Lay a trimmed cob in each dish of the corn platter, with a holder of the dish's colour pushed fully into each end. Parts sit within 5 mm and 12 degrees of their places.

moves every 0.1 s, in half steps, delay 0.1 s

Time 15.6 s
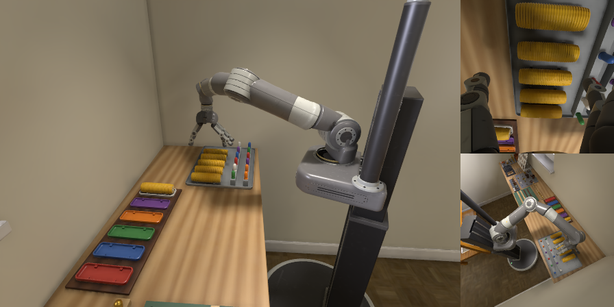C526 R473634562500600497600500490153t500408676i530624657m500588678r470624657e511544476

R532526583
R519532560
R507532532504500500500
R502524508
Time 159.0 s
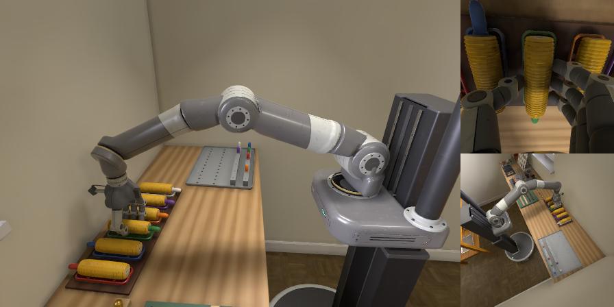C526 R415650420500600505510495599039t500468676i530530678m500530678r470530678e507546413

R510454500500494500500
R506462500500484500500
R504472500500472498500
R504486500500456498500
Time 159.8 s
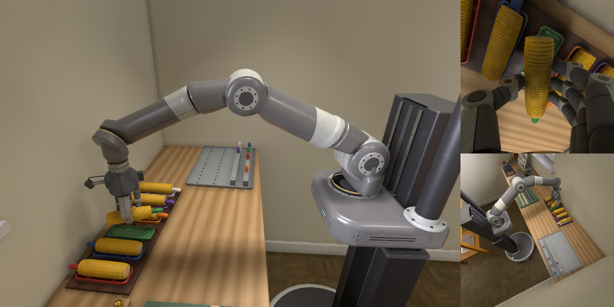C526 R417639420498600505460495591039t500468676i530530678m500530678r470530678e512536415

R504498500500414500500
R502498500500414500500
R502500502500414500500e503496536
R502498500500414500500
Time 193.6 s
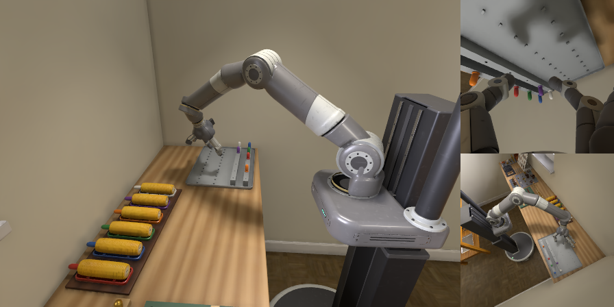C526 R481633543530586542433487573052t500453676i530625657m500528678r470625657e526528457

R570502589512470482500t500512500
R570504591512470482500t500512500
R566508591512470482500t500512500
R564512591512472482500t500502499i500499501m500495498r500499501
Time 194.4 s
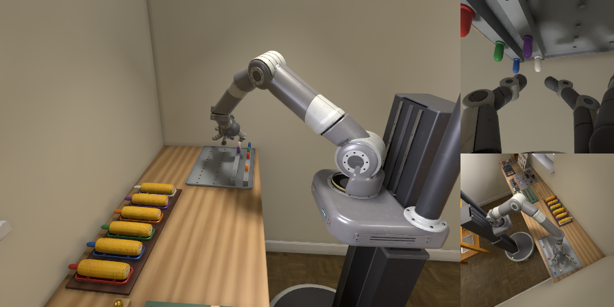C526 R509637583528570566408499539027t500471676i530620661m500522677r470624658e532530468

R507522530504494498500t500502500m500504501r500503497
R506516516i500505496r500503497
Ri500503497
Ri500504497r500503497
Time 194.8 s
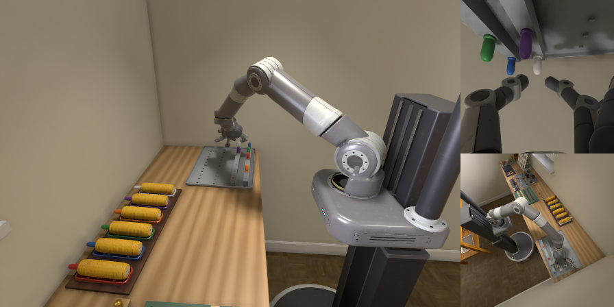C526 R511641589526568568407500536027t500474675i530623659m500523678r470619662e531535472

Rr500506494
R500500500
hold
hold
hold
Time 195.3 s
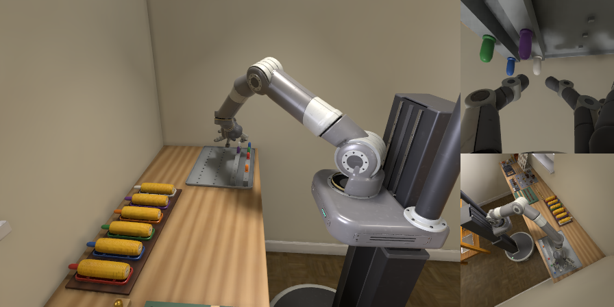C526 R511641589526568568407500536027t500474675i530624658m500524678r470619662e531535472

R498500500
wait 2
R500500498
hold
R500502502
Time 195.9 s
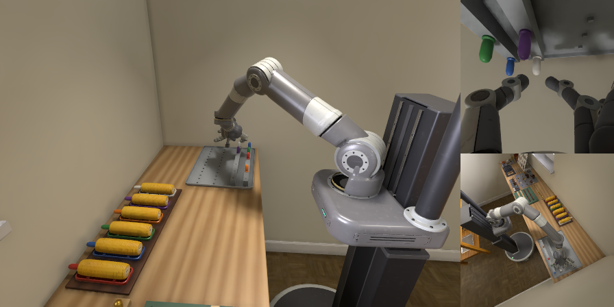C526 R510641589526568568407500536027t500474675i530624658m500524678r470619662e531535472

R504508506
R506516512
R508522516
R508526516
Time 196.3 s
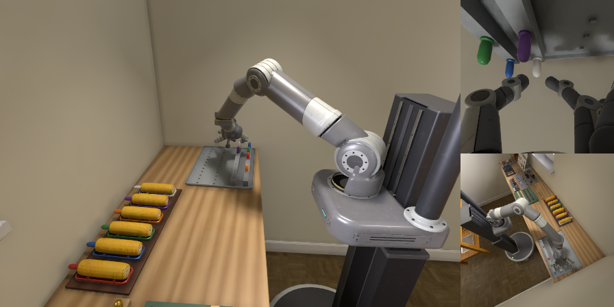C526 R511643590526568568407500536027t500474675i530624658m500524678r470619662e530537473

R508526516
R506520514t500504500m500496500
R504514510
R502506504m500495500
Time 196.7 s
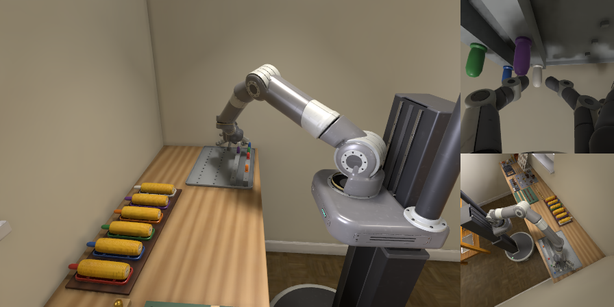C526 R513648594526568568407500536025t500475675i530624658m500523678r470619662e530542476

Rt500504500m500495500
R500500500m500495500
Rt500504500m500495500
Rt500499500m500499499
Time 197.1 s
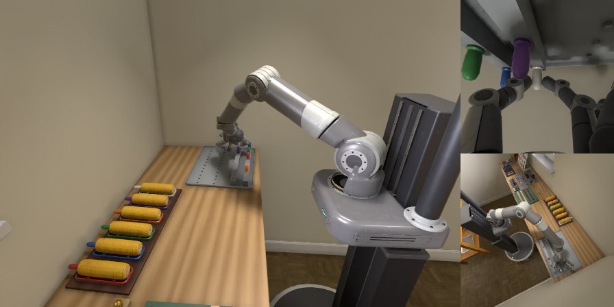C526 R513649594526568568407500536015t500479675i530624658m500517678r470619662e530542477

R500496500t500503499i500499501m500494497r500505496
R500490500t500507497i500495504m500488495r500501500
R500476500t500509497i500491507m500487495r500496503
R502460498i500492506r500492506
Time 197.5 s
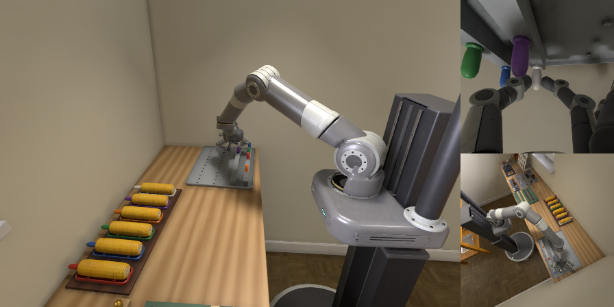C526 R513648595526568568407500536013t500479675i530622659m500515677r470620661e530542477

R500442500t500509497i500492506r500492506
R500426500i500492505r500492505
R493426474498504504500i500492505r500492505
R479440426494506512500i500492505r500492505
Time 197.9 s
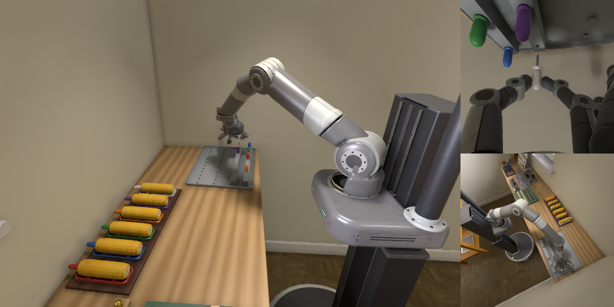C526 R513636595526568568407500536012t500480675i530611667m500515677r470611668e534534475

R464458391490512520500i500492505r500492505
R456476379485518528500i500492505r500493504
R450490379481524536500
R450498381477528544500e545446475
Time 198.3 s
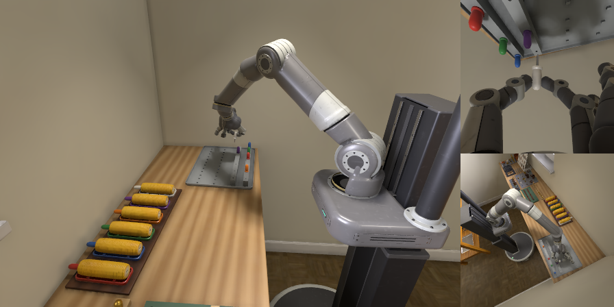C526 R506626574520576561411489543012t500480675i530601674m500515677r470601674e538519463

R446502381475528548500
R446506383475528548500r500498501
R444512383473528547500
R444516381473528547500
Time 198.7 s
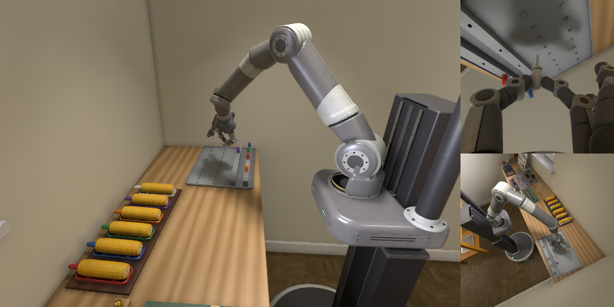C526 R494627547503589545429470564012t500480675i530599675m500515677r470599675e547508457

R444516381475528550500
R442520383475528550500
R442526385475528550500
R444530385473528549500
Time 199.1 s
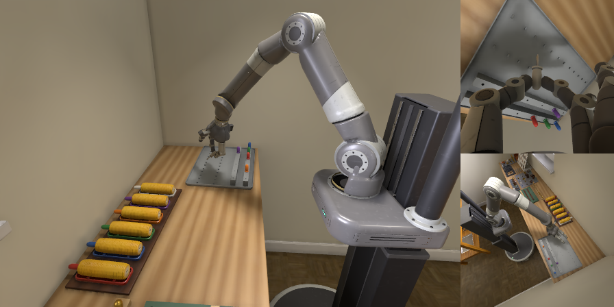C526 R481630520477592531457462582012t500480675i530599675m500515677r470598675e554502452

R444534385473528549500
R442538389475528550500
R444546395477526546500
R450554407479522540500e469538547
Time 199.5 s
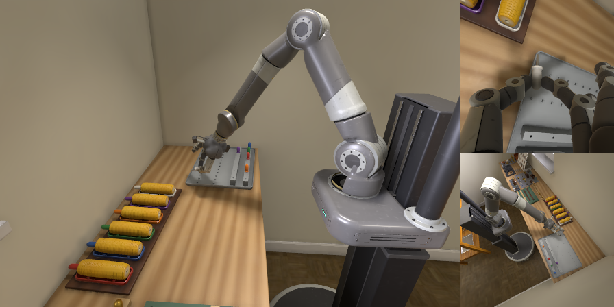C526 R468637495450584522489469594012t500480675i530599675m500515677r470598675e557501454

R459560433483518532500e459550549
R471564461490512522500e461560557
R484556490494506512500e471554551
R492538500496502506500e479536534
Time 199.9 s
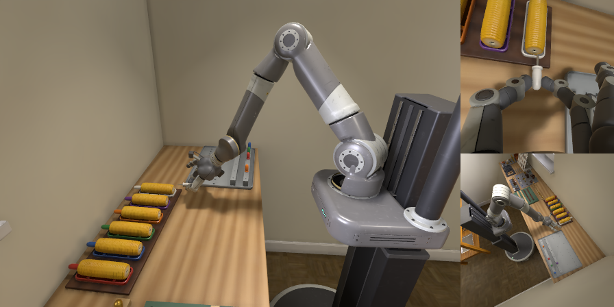C526 R459650480435573521509479597012t500480675i530598675m500515677r470598675e549511464

R496522500
R498508498
hold
hold
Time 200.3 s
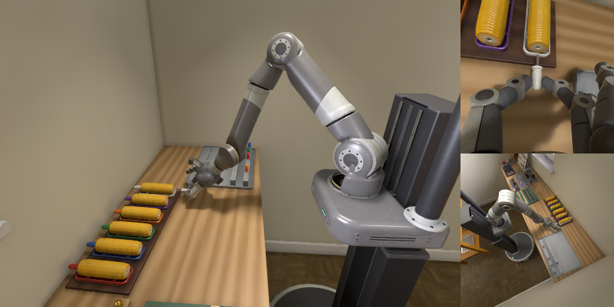C526 R457655480434572521510481598012t500480675i530598675m500515677r470598675e546516468

hold
R494502500
R488502502
R484500502502502500500
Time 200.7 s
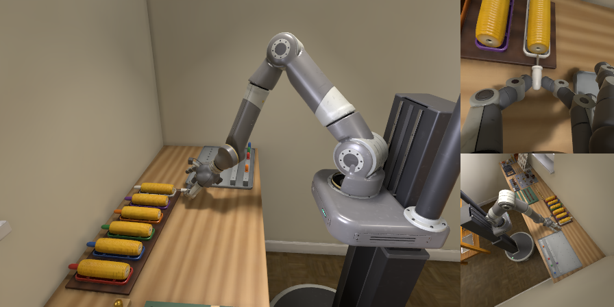C526 R456655480434572520510481598012t500480675i530598675m500515677r470598675e545516468

R482500502
R480500502500500500500
R480500504
R480500502
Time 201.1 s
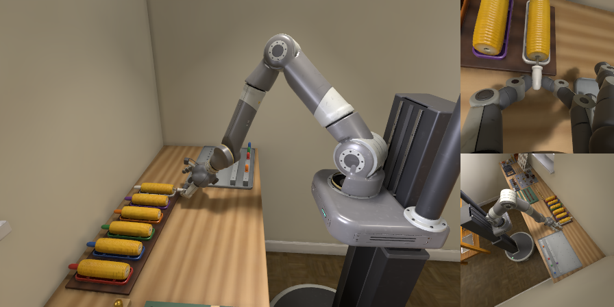C526 R452655481434572521510481598012t500480675i530598675m500515677r470598675e543517467

R482498502
R486500502
R488500502
R492500500
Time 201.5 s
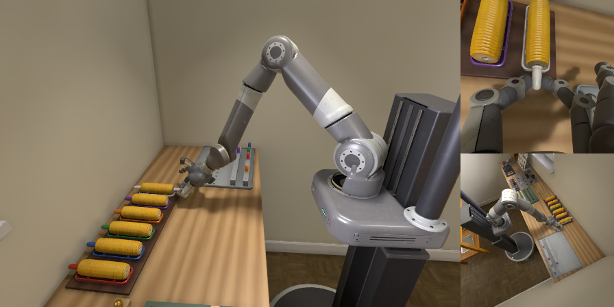C526 R449655481434572521510481598012t500480675i530598675m500515677r470598675e541518466

R496500500
R498500500
hold
hold
Rt500504498m500494498
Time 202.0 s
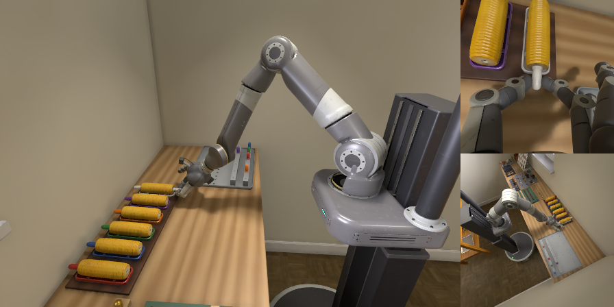C526 R448655481434572521511481598012t500480675i530598675m500515677r470598675e541519466

R498502500t500499500m500499500
Rt500498500m500501500
Rt500497500m500503500
Rt500496500m500504500
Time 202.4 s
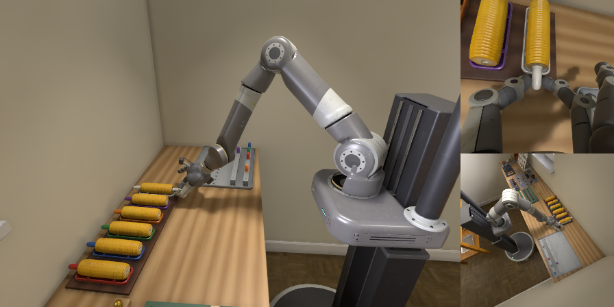C526 R448655481434572521511481598015t500479675i530598675m500517678r470598675e540519466

Rm500504500
Ri500510494m500504500r500510494
R500498500i500515491m500504500r500516490
R504492500t500499500i500516490r500516490
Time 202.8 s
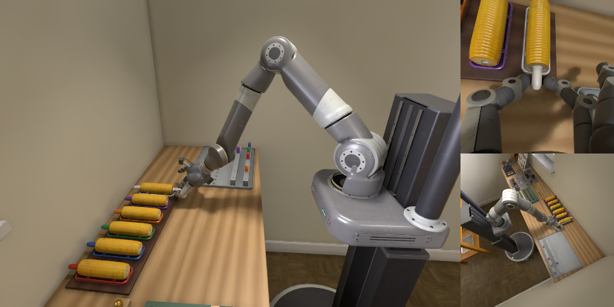C526 R448656481434572521511481598023t500475675i530604672m500521678r470603673e540519466

R506484498i500514490r500516489
R512470496i500509492r500512491
R518458498i500506495
R534450523502496492500i500505496r500504497
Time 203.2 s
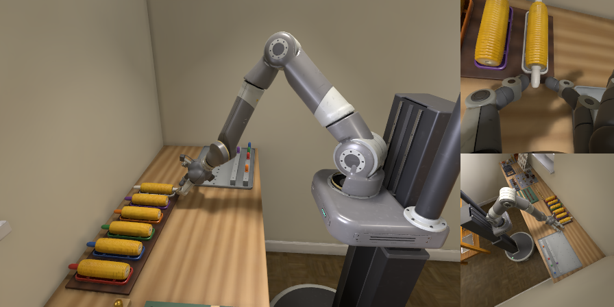C526 R449651481434572521511481598026t500475675i530619662m500524678r470622660e543516465

R549448553504492484500r500502498
R556454577509488472500i500504496
R562464591513484460500r500502498
R560472595515480452500i500504496r500503497
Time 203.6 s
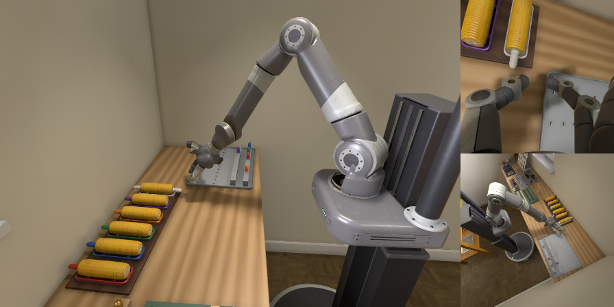C526 R461640493444580521500475597026t500474675i530621660m500524678r470622659e553506461

R560476597517476446500i500503497
R562478601519476444500
R562480603519478444500
R562486603519478444500i500503497
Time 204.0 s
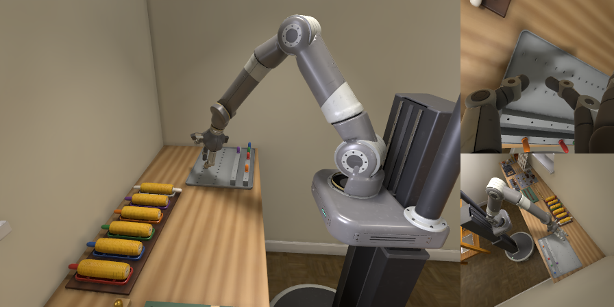C526 R475636515474593525472468591026t500474675i530620661m500524678r470622659e551504454

R560490603519478444500e456536509
R558494603519478444500i500503497e452542515
R558496603521476444500i500503497
R556502601521476444500i500503497
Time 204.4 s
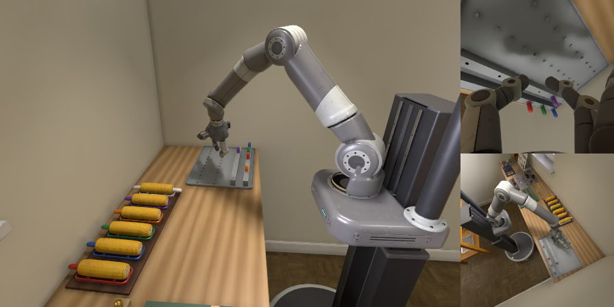C526 R489634538507593536445474579026t500474675i530618663m500524678r470622659e543511456

R554506603521476444500t500499501i500503497
R550512601519478446500
R548518597517480450500
R534524581515482462500
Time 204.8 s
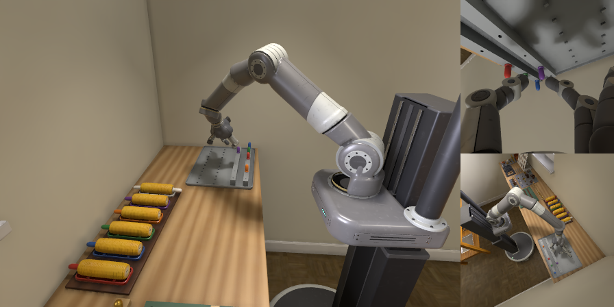C526 R501635560534579551425490565027t500474676i530616665m500524678r470622659e531524460

R521526562513486472500i500506495
R513524538508492484500
R508522518504496494500
R506512508502498498500i500505496
